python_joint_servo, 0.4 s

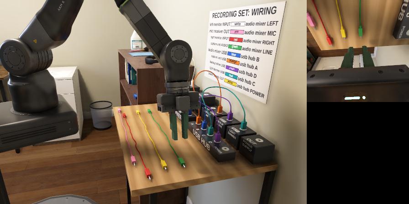R joints 42 49 92 -22 35 -96, 378 -426 861, -7 -23 -97, 95 -30 0, 20. Torso joints 478. Base. Camera 20 -835 1153, 52 79 -34, 84 -55 0
arm.servo_j([0.724, 0.860, 1.611, -0.386, 0.603, -1.677])
arm.gripper.move(0.020)
torso.move(0.478)
base.move(0.000, 0.000, 0.000)

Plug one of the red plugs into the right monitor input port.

arm.servo_j([0.733, 0.843, 1.928, -1.257, 0.455, -0.830])
